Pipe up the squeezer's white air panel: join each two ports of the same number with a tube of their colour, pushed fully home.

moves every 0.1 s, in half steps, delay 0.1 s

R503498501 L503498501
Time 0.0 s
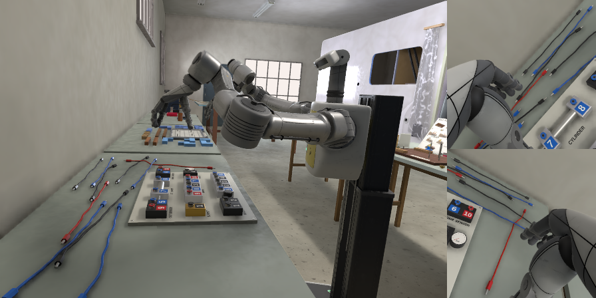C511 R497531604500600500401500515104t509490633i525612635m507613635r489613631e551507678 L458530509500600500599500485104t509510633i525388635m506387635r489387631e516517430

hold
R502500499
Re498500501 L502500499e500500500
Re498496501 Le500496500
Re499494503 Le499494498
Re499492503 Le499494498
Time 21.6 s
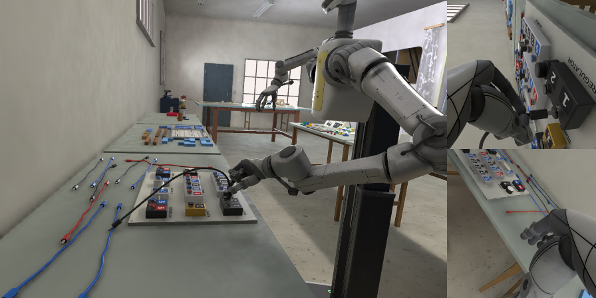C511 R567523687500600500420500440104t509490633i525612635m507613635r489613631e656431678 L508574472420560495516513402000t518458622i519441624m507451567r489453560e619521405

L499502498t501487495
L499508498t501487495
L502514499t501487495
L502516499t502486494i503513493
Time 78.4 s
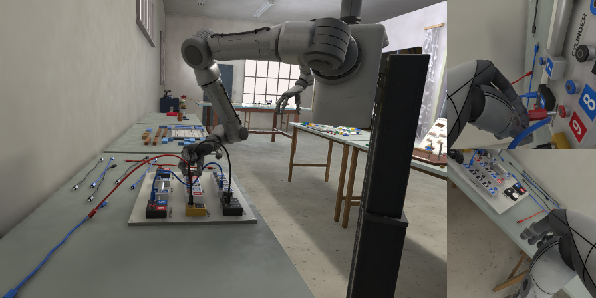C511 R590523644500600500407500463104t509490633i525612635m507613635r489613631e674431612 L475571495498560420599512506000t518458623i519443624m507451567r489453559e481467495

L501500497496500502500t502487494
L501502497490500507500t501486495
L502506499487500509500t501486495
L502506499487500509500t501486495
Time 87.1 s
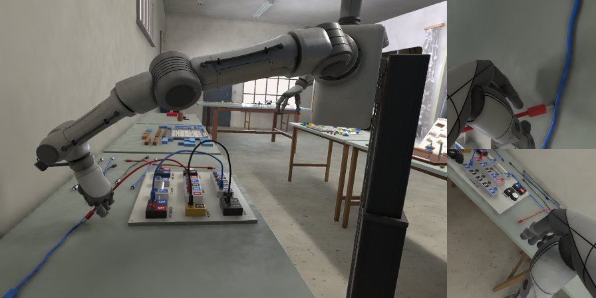C511 R589523644500600500407500463104t509490633i525612635m507613635r489613631e674431612 L410589455480580557422452540007t517466622i518432623m506454579r489457571e474495419

L502498499500500500500t499503502i499497502m500500502r500500501
L502498499t500501501i500500501m500500501
Lt500498501i500502501
Li500504500
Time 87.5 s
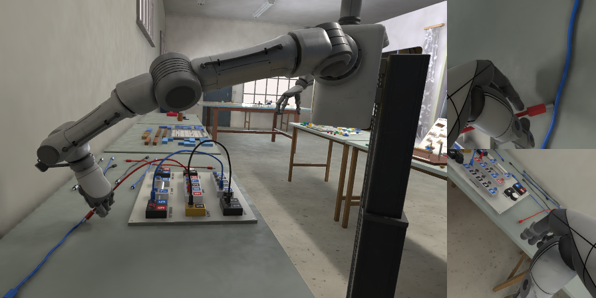C511 R589523644500600500407500463104t509490633i525612635m507613635r489613631e674431612 L410589456480580557422452540005t517464622i519434623m506453580r489457571e474495420

Lt501495500i500505500
Lt501496500i501504500
Lt501496500i501505500
Lt501496500i501505500
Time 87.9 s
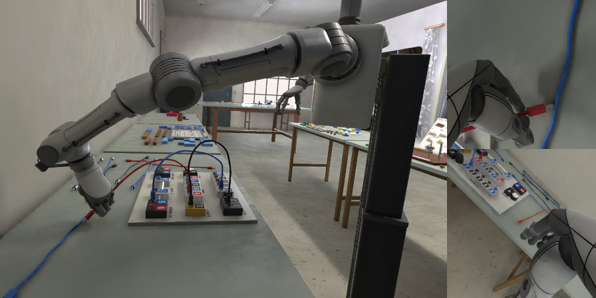C511 R589523644500600500407500463104t509490633i525612635m507613635r489613631e674431612 L410589456480580557422452540000t518459622i519438624m507453580r489457571e474495420

Lt501495500i500505500
Lt501494500i500506499
Lt501493497i501508496
Lt502482492i503518490m500500497r500500497
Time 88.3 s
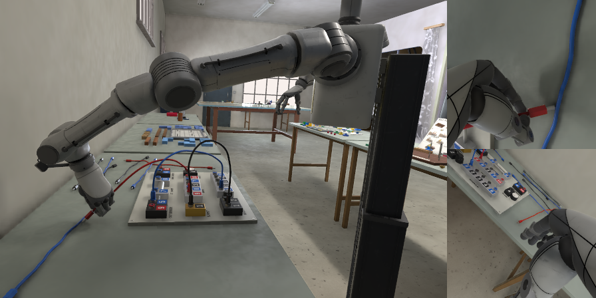C511 R589523644500600500407500463104t509490633i525612635m507613635r489613631e674431612 L410589456480580557422452540000t518458624i519439626m507453580r489457571e474495420

Lt504474486i506526483
Lt503472485i505527481m500500496r500500497
Lt504473486i505527482m500500497r500500497
Lt503473486m500500497r500500497
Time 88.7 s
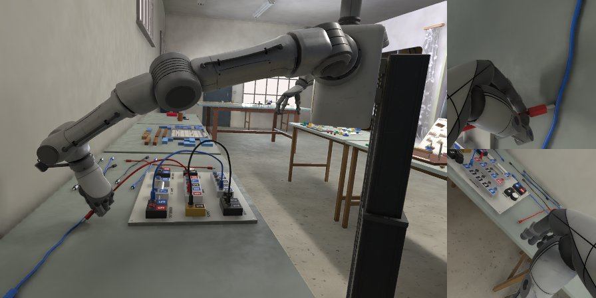C511 R589523644500600500407500463104t509490633i525612635m507613635r489613631e674431612 L410589456480580557422452540000t518457623i520441625m507453577r489456568e474495420

Lt503472486m500500497r500500497
Lt504472486m500500497r500499497
L504494498t504472486m500500497r500499497
L505480493501500497500t504472486m500500497r500499497
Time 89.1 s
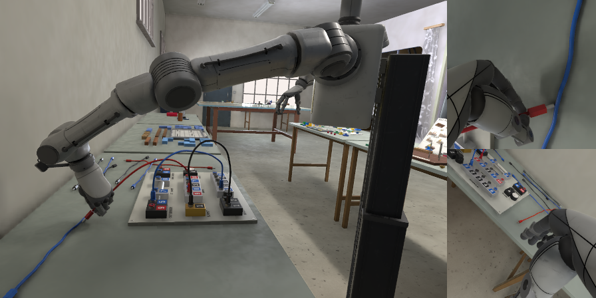C511 R589523644500600500407500463104t509490633i525612635m507613635r489613631e674431612 L410589456480580557422452540000t518458623i519441624m507453573r489456564e474495420

L511464490503500496500t504472486m500500497
L526450498507502487500t504472486m500499498r500499498
L542442508512504480500t504472486m500499498
L559444524517504471500t504472486m500499499r500498499e504472485
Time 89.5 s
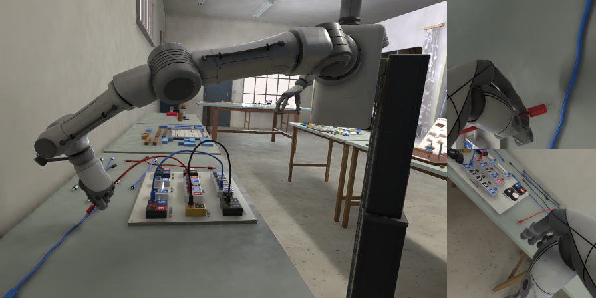C511 R589523644500600500407500463104t509490633i525612635m507613635r489613631e674431612 L413583455484579559420455539000t518458623i519441624m507453569r489455561e474490416

L573448537519502466500t504472486m500499499
L580454543522502464500t504472486
L582458542524500463500t504472486
L581458535524498463500t504472486
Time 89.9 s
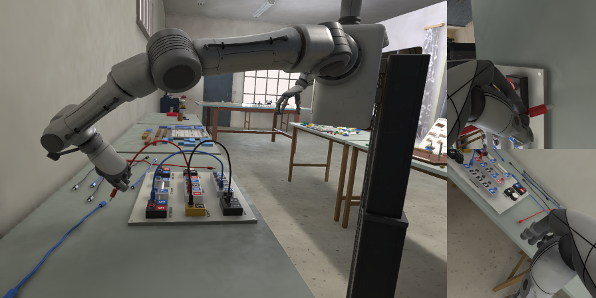C511 R589523644500600500407500463104t509490633i525612635m507613635r489613631e674431612 L428572462502573569412469535000t518458623i519442624m507451568r489453560e474485410

L581458527521494462500t504472486
L573460508516492465500t504472486
L563466488513490469500t504472486
L545490473513490478500t504472486
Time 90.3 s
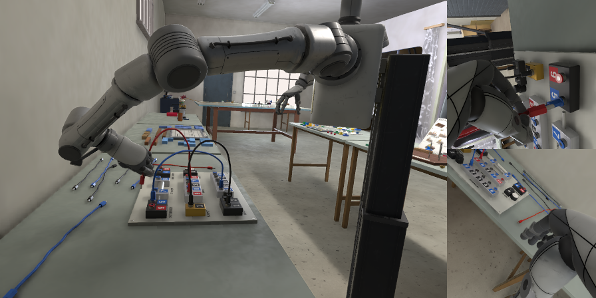C511 R589523644500600500407500463104t509490633i525612635m507613635r489613631e674431612 L445562468516561578405488528000t518458623i519442624m507451568r489453560e477484403

L526518467511490486500t504472486
L512536476507494492500t504472486
L505544488t504472486
L501540497t504472486
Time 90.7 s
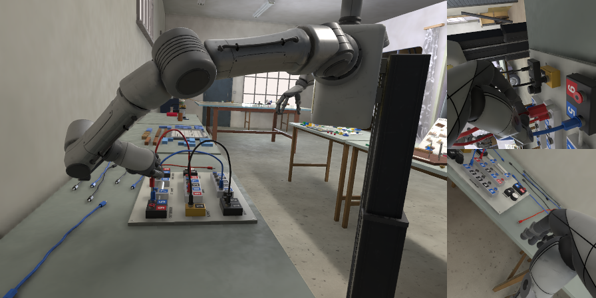C511 R590522644500600500407500463104t509490633i525612635m507613635r489613631e674431612 L451564462517553583402498521000t518458623i519442624m507451568r489453560e481488397

L502528499t504472486
L502512499t504472486
Lt504472486
Lt504472486
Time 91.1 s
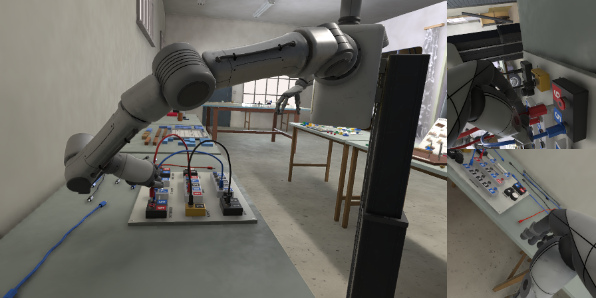C511 R589523644500600500407500463104t509490633i525612635m507613635r489613631e674431612 L451571462517552583402498521000t518458623i519442624m507451568r489453560e481493400

Lt504472486
Lt504472486
L502502499t504472486
L503506501t504472486
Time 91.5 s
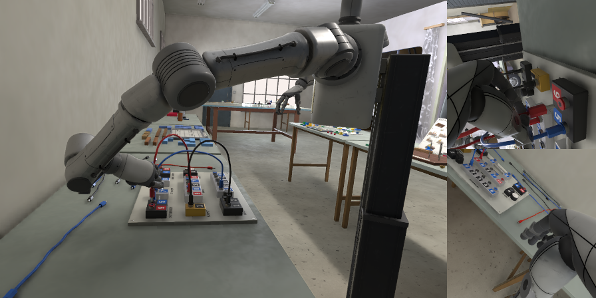C511 R589523644500600500407500463104t509490633i525612635m507613635r489613631e674431612 L451571462517553583402498521000t518458623i519442624m507451568r489453560e481493400

L503508501497500499500t504472486
L502506499t504472486
L501504497t504472486
L501504497t504472486
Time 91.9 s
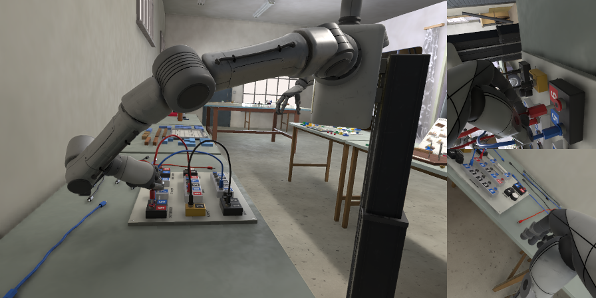C511 R589523644500600500407500463104t509490633i525612635m507613635r489613631e674431612 L451573462518553583402499522000t518458623i519442624m507451568r489453560e481494401

L502506499t504472486
L504506498t504472486
L504504498t504472486
L502502499t504472486
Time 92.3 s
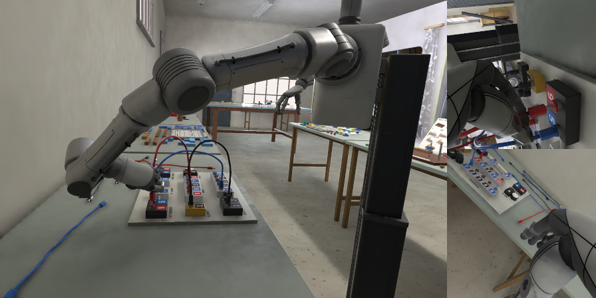C511 R589523644500600500407500463104t509490633i525612635m507613635r489613631e674431612 L451574462518553583402499521000t518458623i519442624m507451568r489453560e481495401

Lt504472486
Lt504472486
Lt504472486
L502502499t504472486
L502508499t504472486e495502512
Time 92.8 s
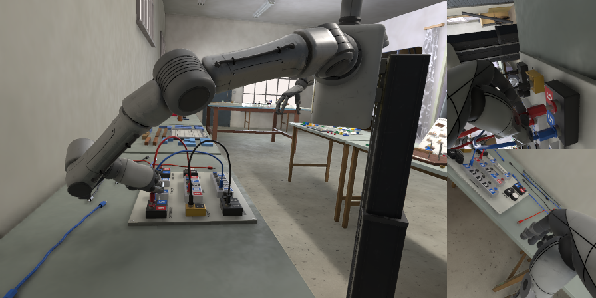C511 R589523644500600500407500463104t509490633i525612635m507613635r489613631e674431612 L451574462518554583402499521000t518458623i519442624m507451568r489453560e481496401

L502512499t504472486e498506510
L502514499t504472486e498512510
L502514499t504472486
L504516498t504472486
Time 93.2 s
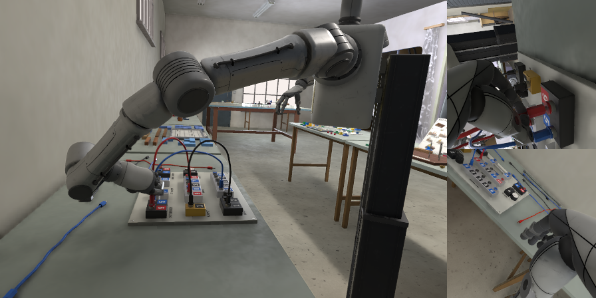C511 R590523644500600500407500463104t509490633i525612635m507613635r489613631e674431612 L451577462518553583402499521000t518458623i519442624m507451568r489453560e480497403

L504516498t504472486
L502510499t504472486
Lt504472486
Lt504472486
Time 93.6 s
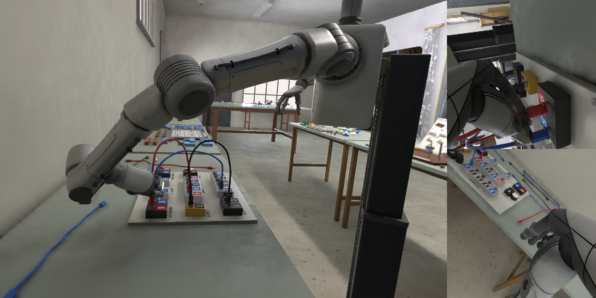C511 R590523644500600500407500463104t509490633i525612635m507613635r489613631e674431612 L451578462517553583402499521000t518458622i519442624m507451568r489453560e480498404

Lt504472486
L503504496t504472486
L503496496t504472486
L504494498t503475489i505523485m500500501r500501501
L502496499t501487494i502511492m500499503r500502504
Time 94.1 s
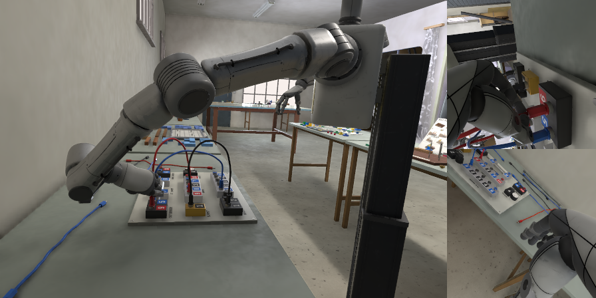C511 R589523644500600500407500463104t509490633i525612635m507613635r489613631e674431612 L451577462517554582402499521000t518458622i519442624m507451568r489453560e480497403

Lt499504499i500495498m500501506r500503508
Lt498511500i498488500m500501508r500500507
L504496498t498513500i499487500r500501506
Li499491501r500501504
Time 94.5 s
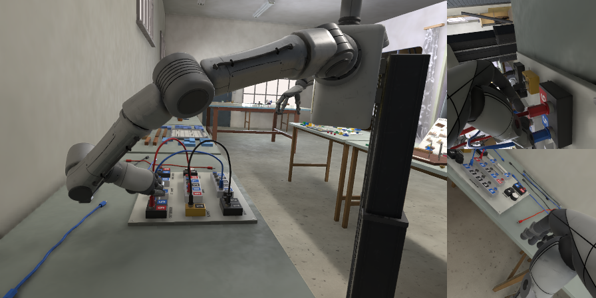C511 R589523644500600500407500463104t509490633i525612635m507613635r489613631e674431612 L451577462518554583402499521006t517465622i518434623m507452575r489455568e480497403

Lt500503500i500498500m500500502
Lm500501504
L500494491t500499501
L494482474500496500500m500500502
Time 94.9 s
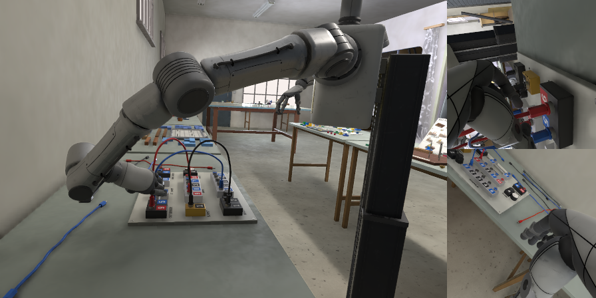C511 R589522644500600500407500463104t509490633i525612635m507613635r489613631e674431612 L451577462518553583402499521013t516470622i518429624m507453579r489457571e480497403

L486468458496486502500t500499500
L477456454487470502500
L469456462482454500500
L464464482477442498500
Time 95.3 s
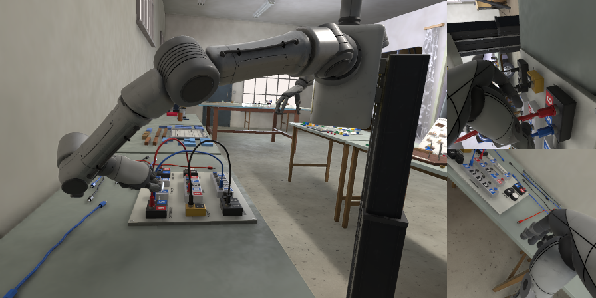C511 R589522644500600500407500463104t509490633i525612635m507613635r489613631e674431612 L446570454504559581400499506012t516469622i518429624m507453580r489457571e483491395

L461474502476436497500
L462480517474432493500e520454465
L463486525475430490500e510454479
L466492531478430487500e504466489
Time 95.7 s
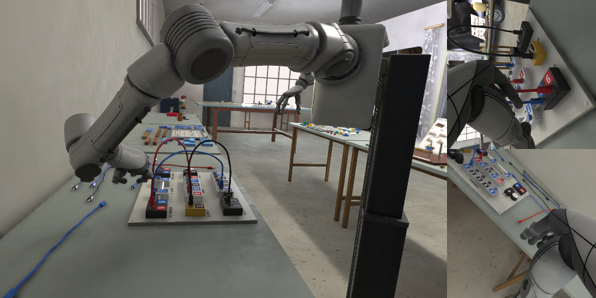C511 R589522644500600500407500463104t509490633i525612635m507613635r489613631e674431612 L436566454472573562409499459012t516469622i518429624m507453580r489457571e488480385

L469496531478432482500
L470500533480432479500
L469502531482432478500
L472508532486432476500
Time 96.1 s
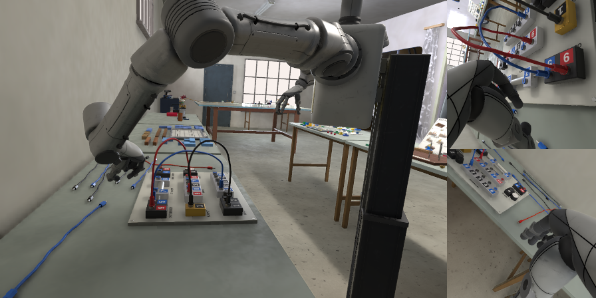C511 R589522644500600500407500463104t509490633i525612635m507613635r489613631e674431612 L428566460460586530441500420012t516469622i518429624m507453580r489457571e488473384

L473510531488432472500
L476512532492434471500
L475514531494434470500
L475518531498434470500
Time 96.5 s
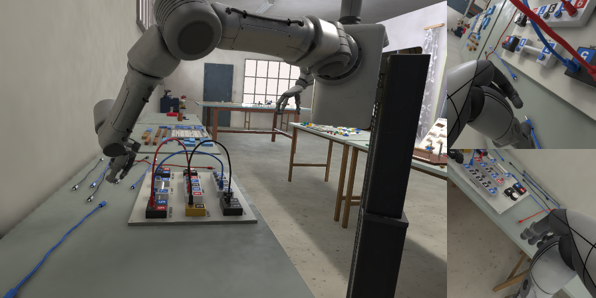C511 R589523644500600500407500463104t509490633i525612635m507613635r489613631e674431612 L423569465471596504487501401012t516469622i518429624m507453580r489457571e483469391

L476520528503434470500
L480522526507434470500
L479522524512434470500
L477522521514436470500
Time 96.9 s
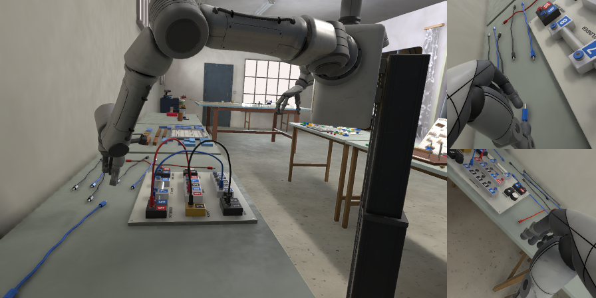C511 R589523644500600500407500463104t509490633i525612635m507613635r489613631e674431612 L418574471495600499536500407012t516469622i518429624m507453580r489457571e477468401

L477522516518436473500
L479522513521434476500
L480520510525434478500
L479520508529436481500
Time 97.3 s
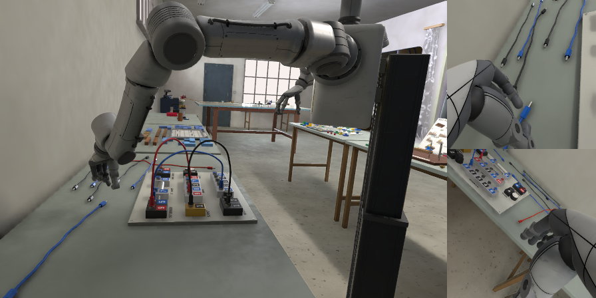C511 R589523644500600500407500463104t509490633i525612635m507613635r489613631e674431612 L414579475513598515576500435012t516469622i518429624m507453580r489457571e476473405

L480518501532438484500
L480516497534440487500
L480516492532446493500
L484518490530452496500
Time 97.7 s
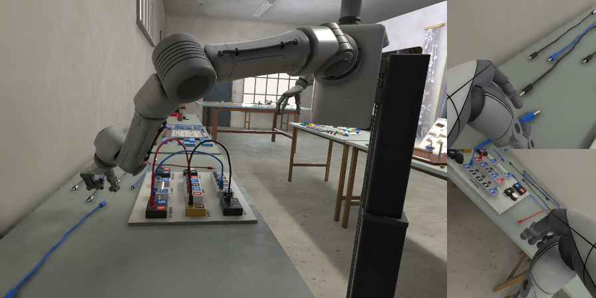C511 R590523644500600500407500463104t509490633i525612635m507613635r489613631e674431612 L409582477512589543597499474012t516469622i518429624m507453580r489457571e481489398

L487524491526458498500
L488532495523464502500
L494538496517474503500
L497538495510484502500
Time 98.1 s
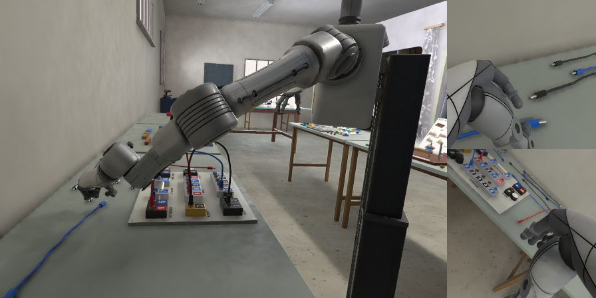C511 R590523644500600500407500463104t509490633i525612635m507613635r489613631e674431612 L406587477499580560600499503012t516469622i518429624m507453580r489457571e492511393

L499528498
L502514499
L502504499501498502500
hold
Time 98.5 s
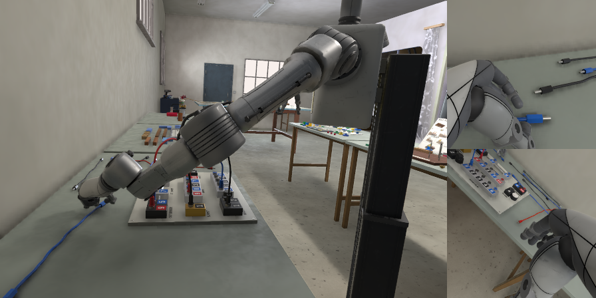C511 R589523644500600500407500463104t509490633i525612635m507613635r489613631e674431612 L405592476496578562600500508012t516469622i518429624m507453580r489457571e496521395

hold
L500502500500508500500
L495508498499516498500
L492510497498520501500
